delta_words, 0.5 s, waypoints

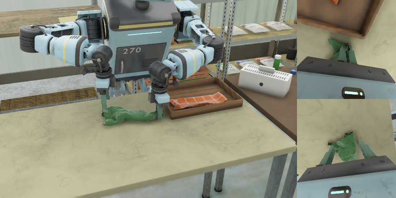R -182 681 1197, 0 100 0, 2 0 100, 75. L 44 740 1179, -1 100 0, 34 0 -94, 5. Base. Camera 757, 0 49 87, 100 0 0

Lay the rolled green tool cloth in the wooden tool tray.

R left 9 down 59 away 4 cw 1 L down 1 tipaway 0 close 5
